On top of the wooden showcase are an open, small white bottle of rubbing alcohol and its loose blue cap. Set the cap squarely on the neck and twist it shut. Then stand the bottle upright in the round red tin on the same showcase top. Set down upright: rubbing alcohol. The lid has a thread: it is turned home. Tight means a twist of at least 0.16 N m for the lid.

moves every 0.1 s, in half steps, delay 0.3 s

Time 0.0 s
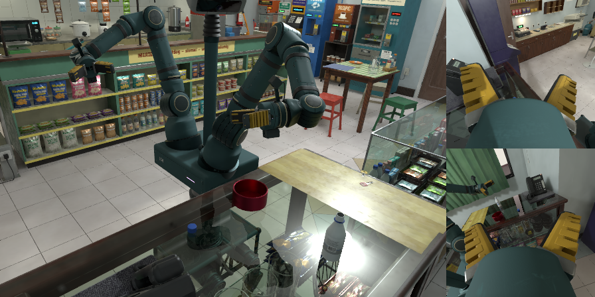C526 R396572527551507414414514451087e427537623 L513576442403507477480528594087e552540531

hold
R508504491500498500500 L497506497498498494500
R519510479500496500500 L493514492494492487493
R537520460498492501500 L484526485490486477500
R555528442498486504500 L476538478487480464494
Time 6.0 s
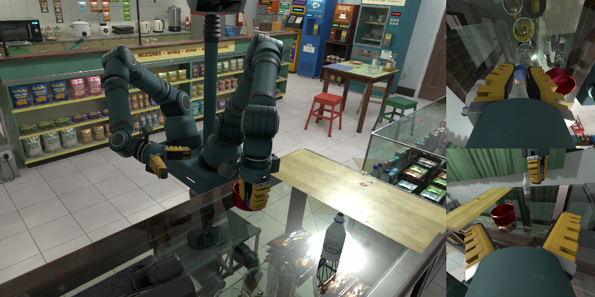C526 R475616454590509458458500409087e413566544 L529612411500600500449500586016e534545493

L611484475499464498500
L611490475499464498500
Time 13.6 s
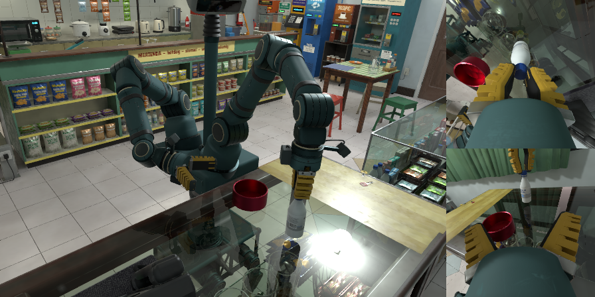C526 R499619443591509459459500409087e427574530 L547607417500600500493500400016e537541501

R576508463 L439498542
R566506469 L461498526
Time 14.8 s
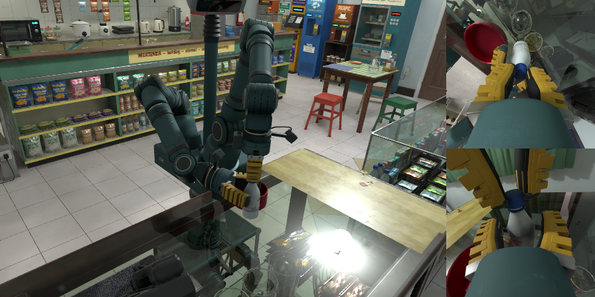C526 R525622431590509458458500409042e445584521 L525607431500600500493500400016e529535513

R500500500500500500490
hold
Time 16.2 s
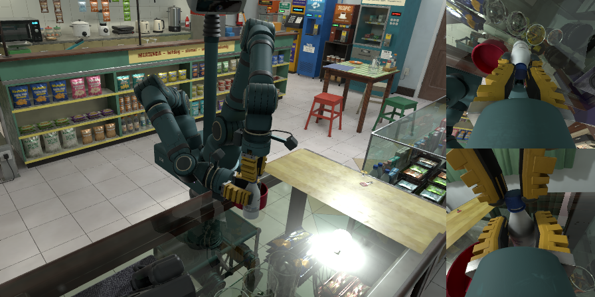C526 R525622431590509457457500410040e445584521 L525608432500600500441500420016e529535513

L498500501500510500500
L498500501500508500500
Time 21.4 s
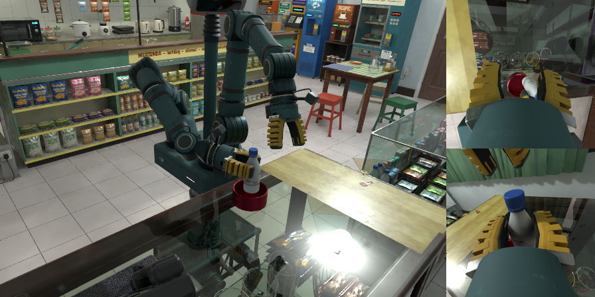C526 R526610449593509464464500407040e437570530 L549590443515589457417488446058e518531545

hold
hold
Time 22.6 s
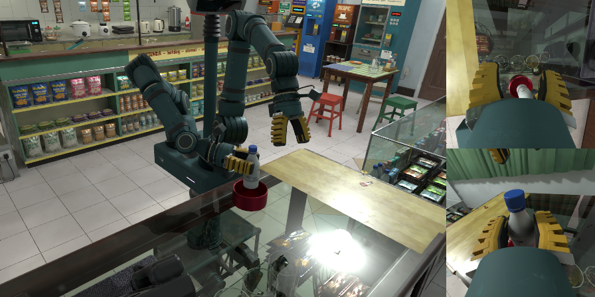C526 R526614455594509468468500405040e436571530 L550589444516588456417488445062e519531545

R500536500
R501528502
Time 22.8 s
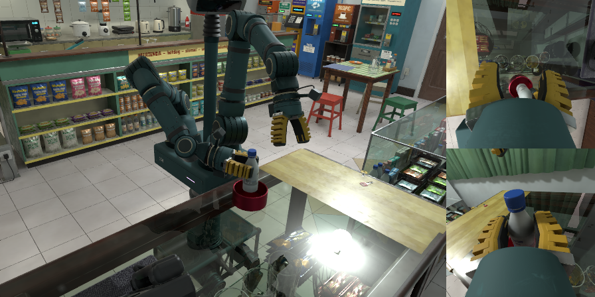C526 R526618455594509468468499405040e435573529 L549589444516588456417488445062e519531545

R500518500
R500508500
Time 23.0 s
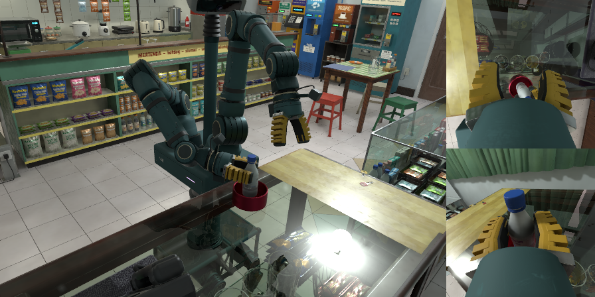C526 R526622455594509468468500405040e435575527 L550589444516588456417488445062e519531545

hold
hold
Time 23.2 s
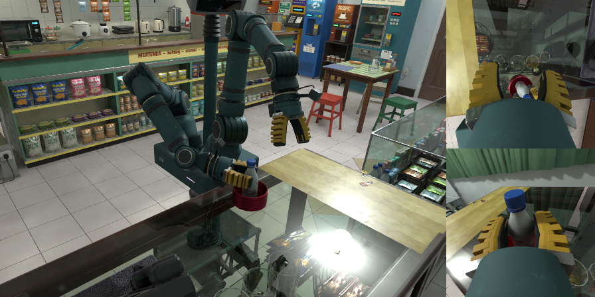C526 R526625455594509468468500405040e435577526 L550589444516588456417488445062e519531545

R500502500500500500520
hold
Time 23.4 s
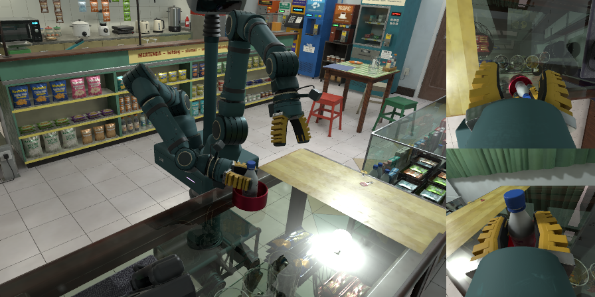C526 R526625455594509468468500405040e435577526 L550589444516588456417488445062e519531545

hold
hold
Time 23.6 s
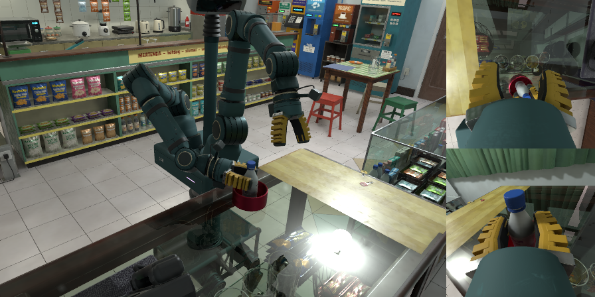C526 R526625455594509468468500405040e435577526 L550589444516588456417488445062e519531545

hold
hold
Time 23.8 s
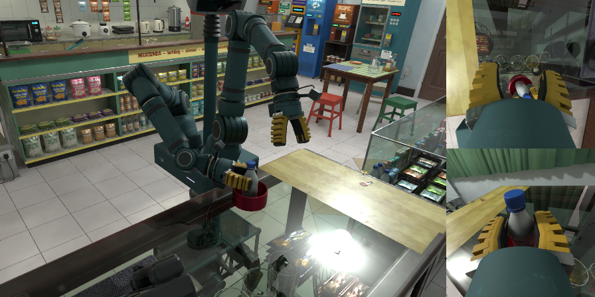C526 R526625455594509468468499405042e435577526 L549589444516588456417488445062e519531545

R493498504501500502528
R480498507502498506500
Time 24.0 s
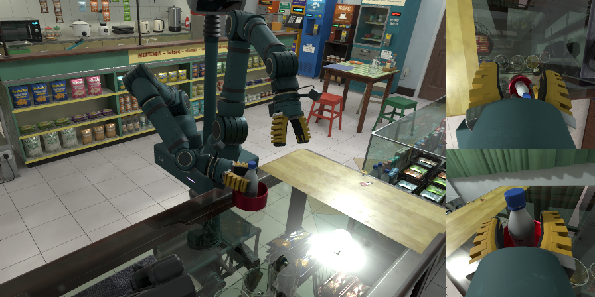C526 R526626455594509468468500405059e435577526 L550590444516588456417488445062e519531545

R462492512504498510500
R445484519506500513500
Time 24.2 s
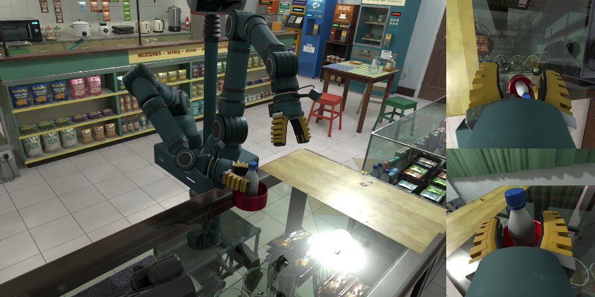C526 R526626455594509468468500405065e435577526 L549589444516588456417488445062e519531545

R435472522507500518500
R433464524507500520500
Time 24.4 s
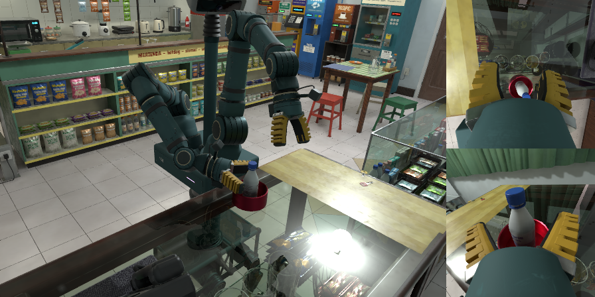C526 R524625456594512469469500405087e433574528 L550589444516588456417488445062e519531545

R443460520506500519500
R453466517505500515500
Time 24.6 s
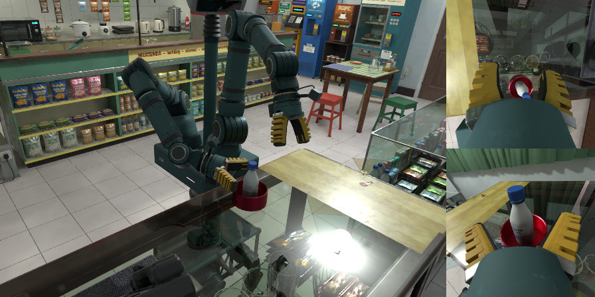C526 R517623458593517469468500405087e431568533 L550590444516588456417488445062e519531545

R465476512505498512500
R477484507
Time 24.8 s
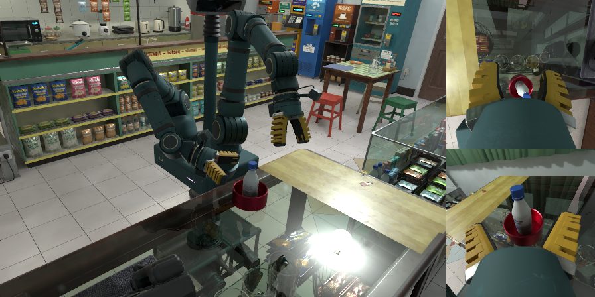C526 R510619460592525469468500405087e430562539 L549589444516588456417488445062e519531545

R490492501
R497498500
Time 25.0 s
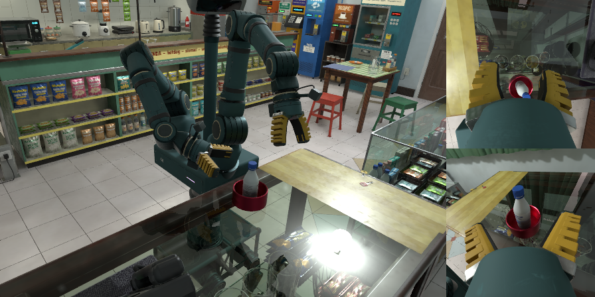C526 R506616462591529469468500405087e430558543 L550589444516588456417488445062e519531545

hold
hold
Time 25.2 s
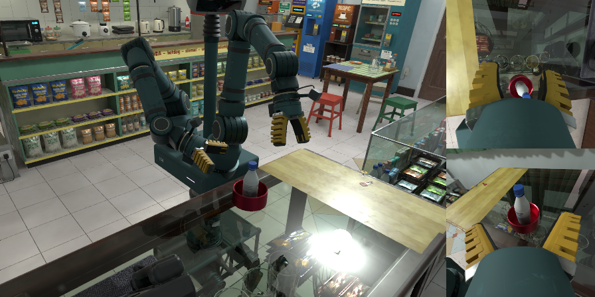C526 R504615462590531470469500405087e430557544 L549589444516588456417488445062e519531545

R500500500
hold
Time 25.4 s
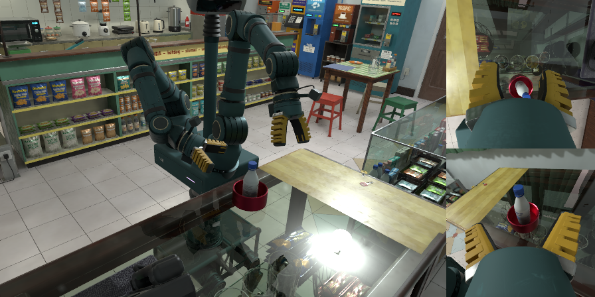C526 R504615462590531470469500405087e430557544 L549590444516588456417488445062e519531545

hold
hold
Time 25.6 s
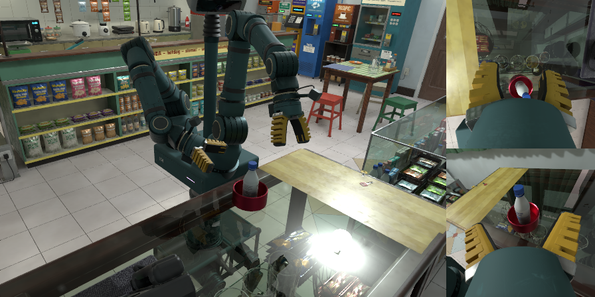C526 R504614462590531470469500405087e430557544 L549589444516588456417488445062e519531545

hold
hold
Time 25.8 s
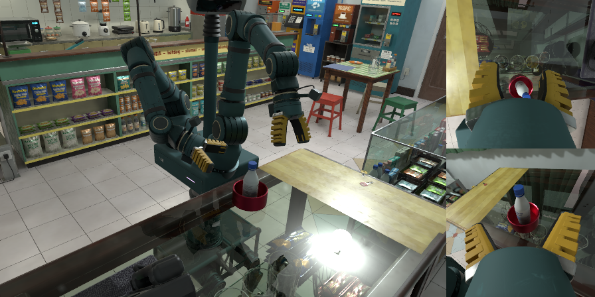C526 R504615462590531471469500405087e430557544 L550589444516588456417488445062e519531545

hold
hold
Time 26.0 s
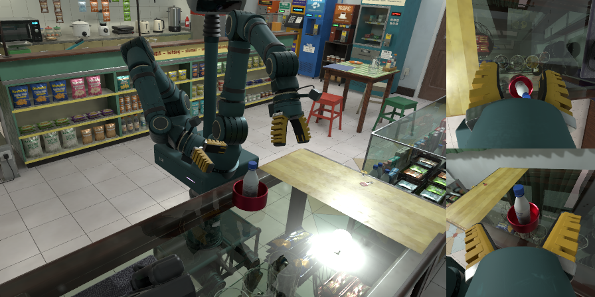C526 R504615462590531470469500405087e430557544 L550589444516588456417488445062e519531545

done
